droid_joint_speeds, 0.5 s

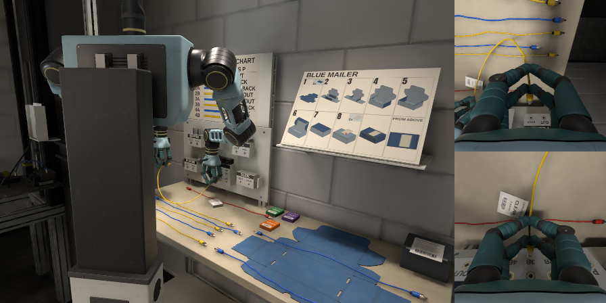R joints 40 15 -51 61 39 -82 -24, 523 -141 102, 0 1 -100, 56 83 1, 0, tips 19 -6 129, 19 4 129, -19 6 129, -19 -8 130. L joints 36 9 -39 75 28 -99 -89, 509 99 176, 0 1 -100, 55 83 1, 0, tips 19 5 131, 19 -5 132, -19 -9 130, -19 6 129. Torso joints 933. Base. Camera -741 -359 520, 97 11 -21, 12 -99 2

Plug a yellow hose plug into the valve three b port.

[0.05, -0.04, 0.01, -0.14, 0.01, 0.04, -0.07, 1.00, 0.000, 0.000, 0.000, 0.000, 0.000, 0.000, 0.000, 0.000, 0.000, 0.000, 0.000, 0.000, 0.01, -0.01, 0.00, -0.02, 0.00, 0.01, 0.00, 1.00, 0.000, 0.000, 0.000, 0.000, 0.000, 0.000, 0.000, 0.000, 0.000, 0.000, 0.000, 0.000, 0.000, 0.000, 0.000, 0.000]
